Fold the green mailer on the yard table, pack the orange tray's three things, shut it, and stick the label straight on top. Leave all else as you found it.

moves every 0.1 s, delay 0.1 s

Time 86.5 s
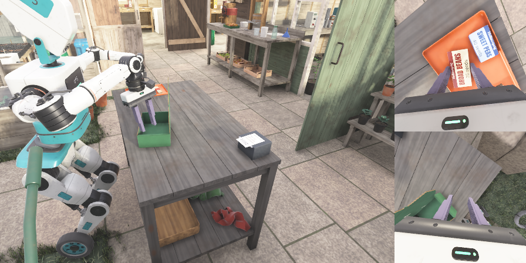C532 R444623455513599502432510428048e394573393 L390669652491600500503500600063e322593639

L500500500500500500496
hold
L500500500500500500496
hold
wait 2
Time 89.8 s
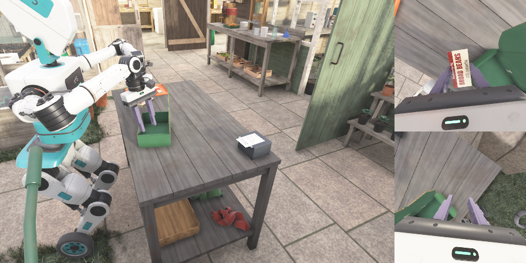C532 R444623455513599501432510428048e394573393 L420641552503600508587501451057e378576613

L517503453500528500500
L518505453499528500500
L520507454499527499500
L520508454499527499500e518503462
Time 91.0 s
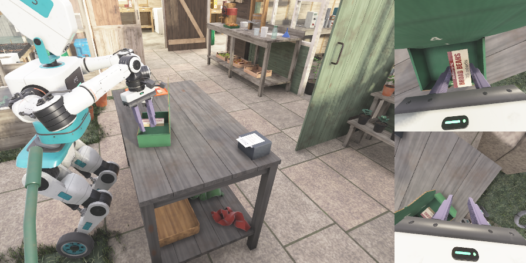C532 R444623455513599502432510428048e394573393 L439647505508600501511500401057e399580571

L504515503500501500500
L508530506
L507539505
L503540502
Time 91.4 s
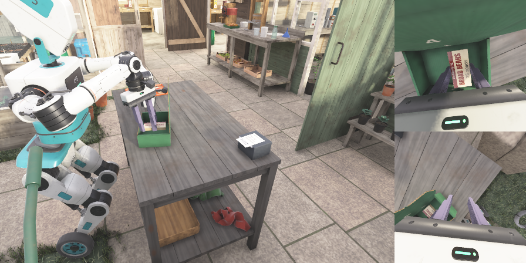C532 R444623455513599502432510428048e394573393 L441656506508600501510500400057e399584571

L500532500
L500521499500500499510
L500510500500500499509
L499503500
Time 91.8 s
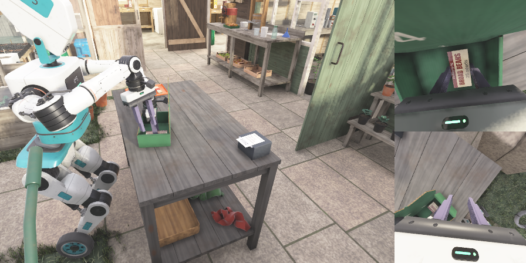C532 R444623455513599502432510428048e394573393 L441669506509600501510500400057e400591571

hold
hold
hold
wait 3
L499480500
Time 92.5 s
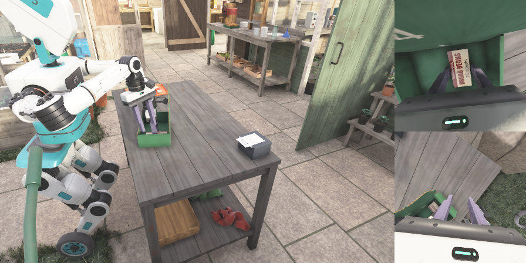C532 R444623455513599502432510428048e394573393 L441669506509600501510500400066e400592571

L497459500
L495447504500499500500
L493446513500496500500
L492460533501489498500
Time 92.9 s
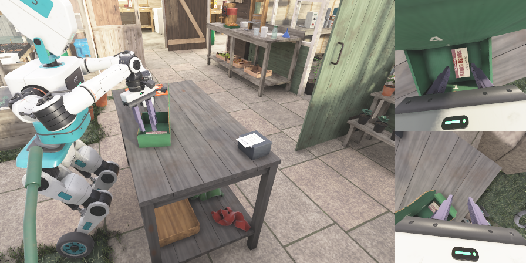C532 R444623455513599502432510428048e394573393 L440651508509600501511500401066e399584573

L490478553502482496496
L489490563503479496500
L489494565503478496500e477490547
L490495565503478495500
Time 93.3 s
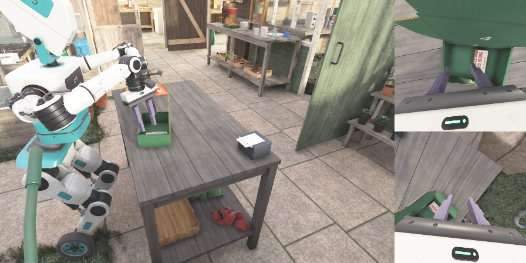C532 R444623455513599502432510428048e394573393 L435641531515599507537501407066e393576591

L490495566503478496500
L490496566503478497497
L490496565503478497500
L490497565502478498500
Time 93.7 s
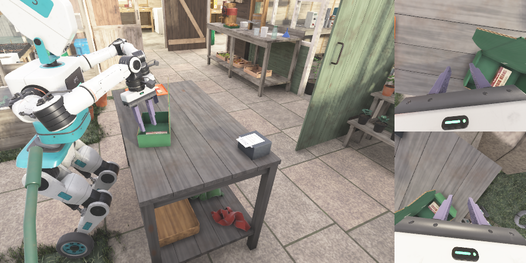C532 R444623455513599502432510428048e394573393 L432639560518597516566500425059e381575610

L491498565501478499500
L493500565501478500500e469504525
L493500565501478500500e471502520
L493500564501478500500
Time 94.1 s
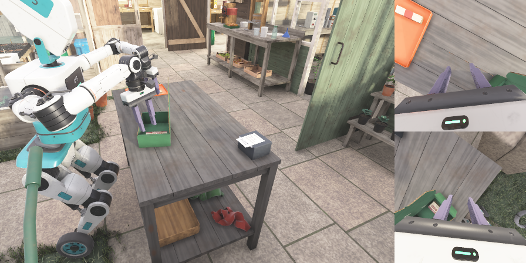C532 R444623455513599502432510428048e394573393 L428638589513597522587500451059e366577624

L493500564501479500500
L493500565501479500500
L493501564500478500500
L492503564501478501500
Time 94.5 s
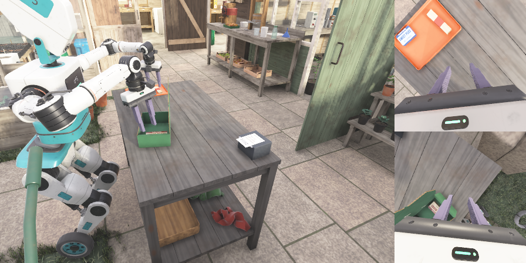C532 R444623455513599502432510428048e394573393 L425638617505597525598500482059e355580631

L493506563501479500500
L493512562501480500500
L493517561501480500497e499503501
L494522559501480500500
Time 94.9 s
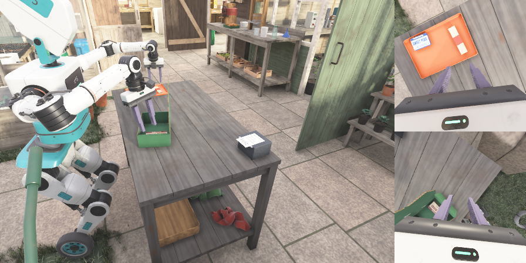C532 R444623455513599502432510428048e394573393 L422642645496597525599501515059e350583634

L495523556501481499500
L496522548501485499500
L497517537501488500500
L500509519
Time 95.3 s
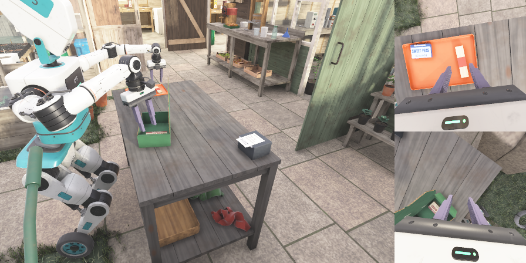C532 R444623455513599502432510428048e394573393 L419651668489597522591501541056e354585632

L502503505501499499500
hold
L501500500501500500500
hold
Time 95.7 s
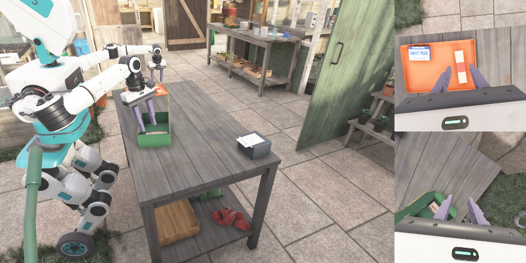C532 R444623455513599502432510428048e394573393 L419653672489597523590500544056e356586631

L501500499
hold
hold
L500517500
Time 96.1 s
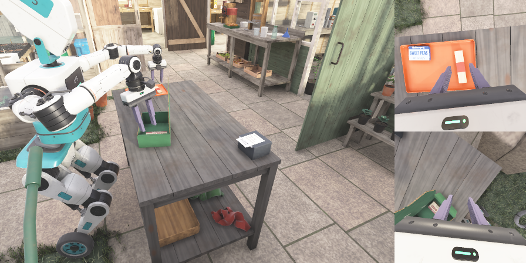C532 R444623455513599502432510428048e394573393 L420653671488597523590500544056e357586631

L500534500
L500537500
L501529500
L500516500
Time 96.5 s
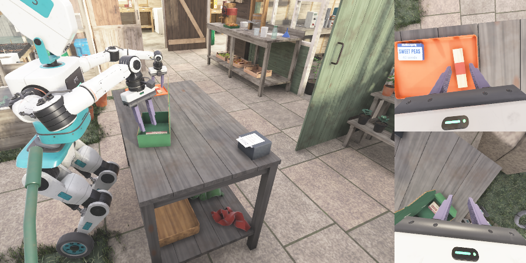C532 R444623455513599502432510428048e394573393 L420666671488597523590501544056e357590631

L500505500
L500500500
L500500500500500500496
hold
hold
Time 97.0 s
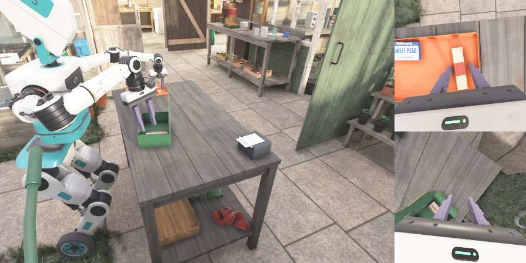C532 R444623455513599502432510428048e394573393 L420668671488597523590500544056e358592631

hold
L500500500500500500496
hold
L500500500500500500496
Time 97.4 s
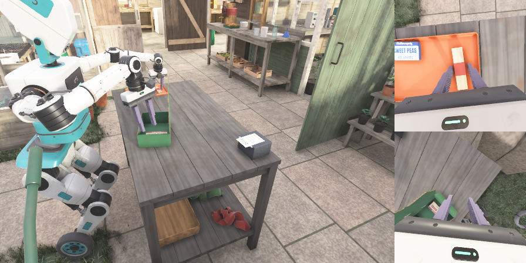C532 R444623455513599502432510428048e394573393 L420668671488597523590500544048e358592631

hold
L500500500500500500496
hold
L500500500500500500496
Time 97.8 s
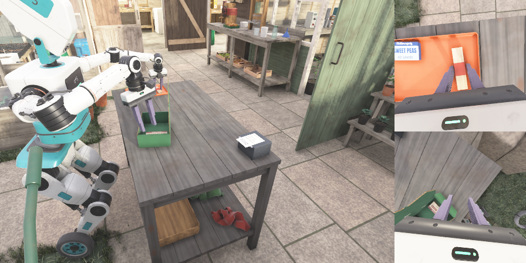C532 R444623455513599502432510428048e394573393 L420668671488597523590500544040e358592631

hold
L500500500500500500496
hold
L500500500500500500496
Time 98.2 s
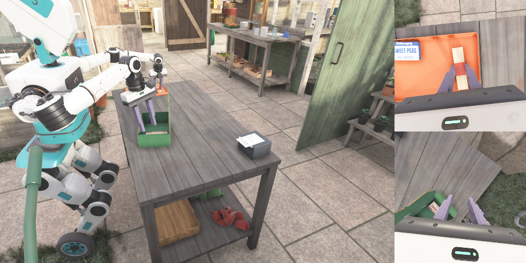C532 R444623455513599502432510428048e394573393 L420668671488597523590500544032e358592631

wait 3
L500482500
L500463498500501500500
L501452490500504500500
L502452479500508500500
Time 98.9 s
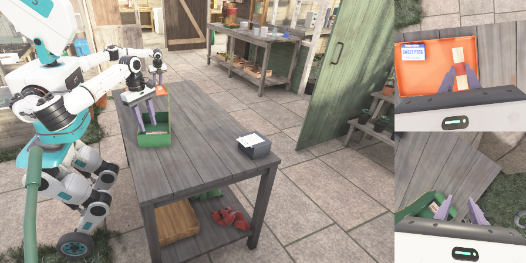C532 R444623455513599502432510428048e394573393 L420658670489597523591500542032e356589632

L504464462500514500500
L505479448500519500500e486491505
L505487443499521501500e491491502
L505490441499522501500
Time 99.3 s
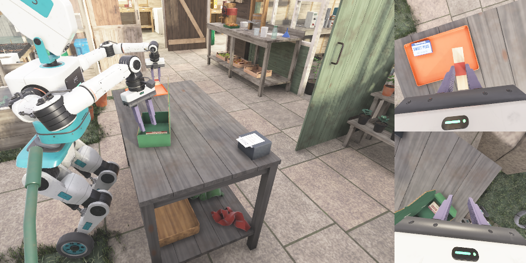C532 R444623455513599502432510428048e394573393 L422644652496596526598499520032e350584634

L506492439499523501500
L506494439499523501500
L506497438499523501500
L507499438499523500500
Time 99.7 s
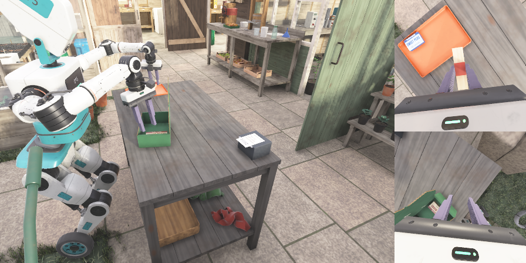C532 R444623455513599502432510428048e394574393 L424640626504596527599500485032e350582633

L507500438499523500500
L507501438499523501500e520492490
L506501438499523501500
L506500438499523500500
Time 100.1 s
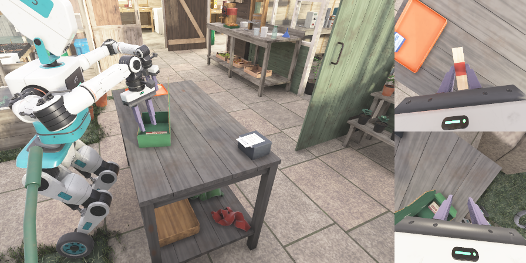C532 R444623455513599501432510428048e394573393 L426640599512596524588501452032e357579630

L506501439499524500500
L506501438499524500500
L507502438499523500500e529493476
L509503439499523500500e530493472
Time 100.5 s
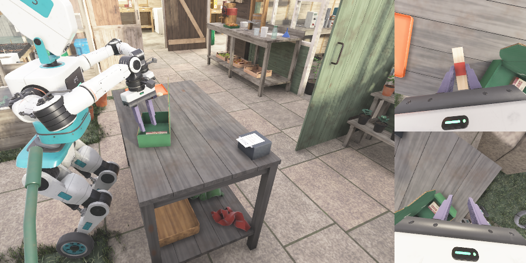C532 R444623455513599501432510428048e394573393 L429641568520597516562500421032e373576619

L510506440499523500500
L511508440499523500500
L512509441500522500500
L512509444500521500500
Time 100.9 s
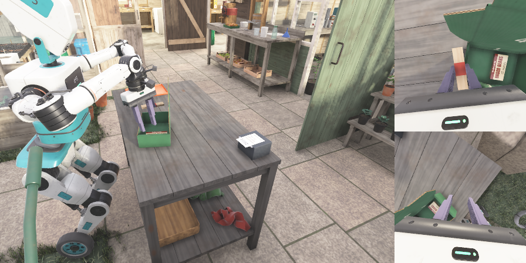C532 R444623455513599501432510428048e394573393 L433643545524597509535501406032e383576608

L510509452499518499500
L508507464499514499500
L505503481499508499500
hold
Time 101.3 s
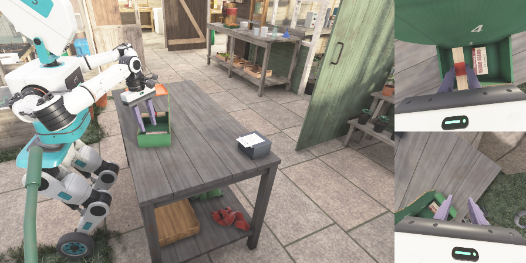C532 R444623455513599501432510428048e394573393 L436647525525597503511500401032e392578594

hold
hold
L503516500
L507532501
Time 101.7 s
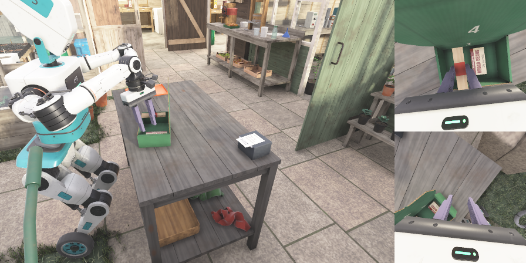C532 R444623455513599502432510428048e394573393 L437649525526597502510500400032e392579593

L505540501e504518497
L502539500e503517498
L500531500e502515499
L500521500500500500510e501510500
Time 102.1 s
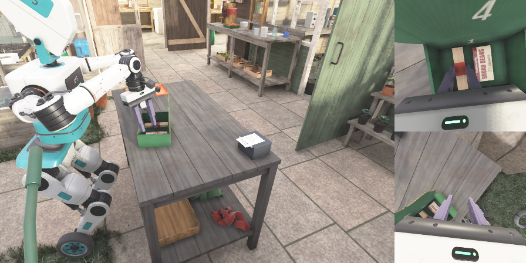C532 R444623455513599502432510428048e394573393 L439664525526597503510500400032e394585593

L500510500500501500508e501503498
hold
L500500500500500500500
hold
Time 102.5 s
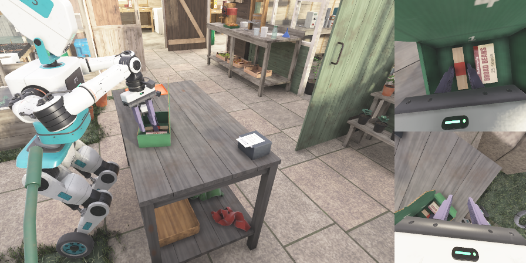C532 R444623455513599502432510428048e394574393 L439668525526597502509500400040e394588592

hold
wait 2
L498481500
L496462501500500500518
L494449504500498500500
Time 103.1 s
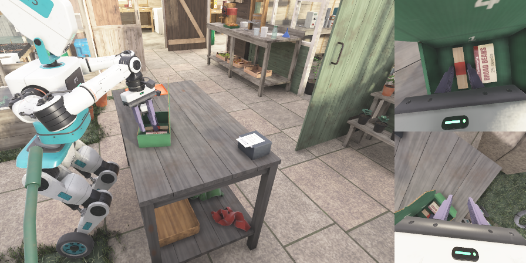C532 R444623455513599502432510428048e394574393 L438665525526597502509500400040e394586592

L491447510500496502534
L485460527499490503500
L478477545498484504524
L474489555498481505500
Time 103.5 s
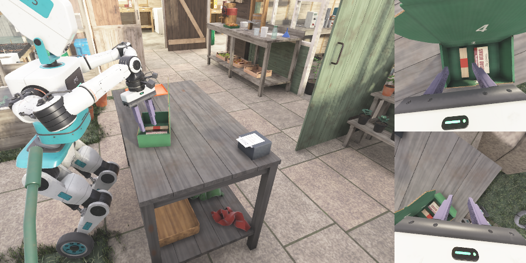C532 R444623455513599502432510428048e394574393 L434644531524597504517499401074e389576598

L474493557498480506511
L474495557498480506500
L473495557498480506500e460502537
L473495557498479505500e458503533
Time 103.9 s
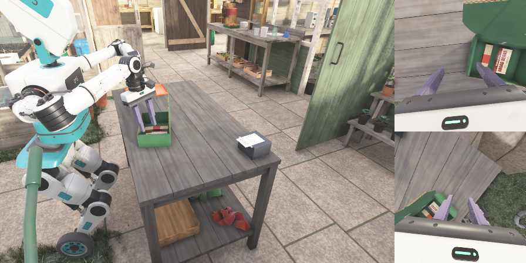C532 R444623455513599502432510428048e394574393 L423640556515599506545498411103e375577617

L474496557499479505500e457507530
L475498558499480504500e455509526
L475499558499480502500e452511523
L476500558500479501500e454512518
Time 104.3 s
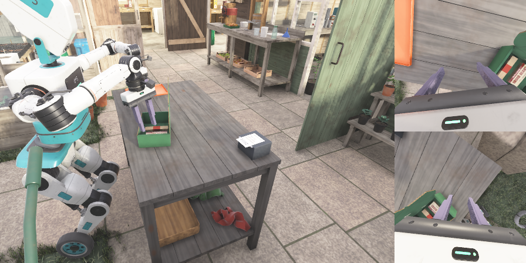C532 R444623455513599502432510428048e394573393 L412638581507600506570499429103e355579631

L477500557501479501500
L477500557501480501500
L477500558501480501500
L476500558501480501500
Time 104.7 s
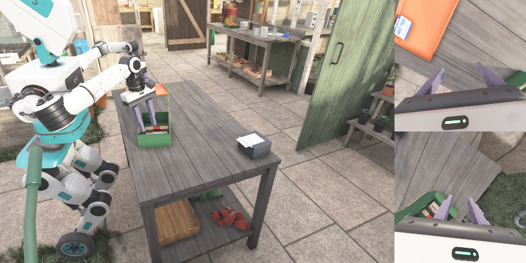C532 R444623455513599502432510428048e394573393 L402638607504600507589499454103e335585638

L476501558501480500500
L477503557501480500500
L477506557501480501500
L478511556501480500500
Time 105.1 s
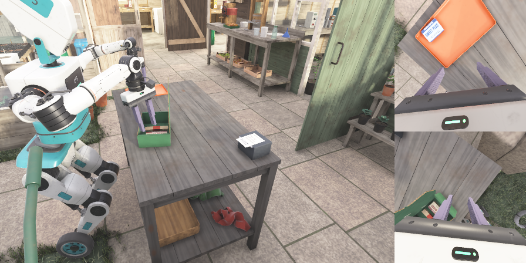C532 R444623455513599502432510428048e394573393 L390639635501600508599500487103e316592639

L478515555501480500504
L479519554501481500500
L480522551501482500500e491506498
L483520544501485500500e495505498
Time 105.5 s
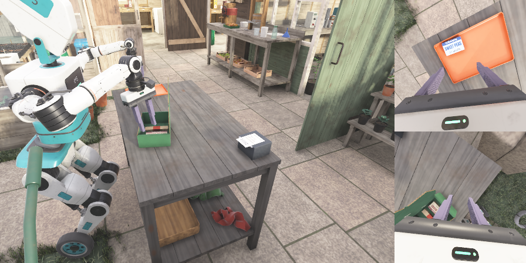C532 R444623455513599502432510428048e394573393 L382645657499600508599500514103e310594638

L487515534501489500500e498502499
L494508519501494500500
hold
hold
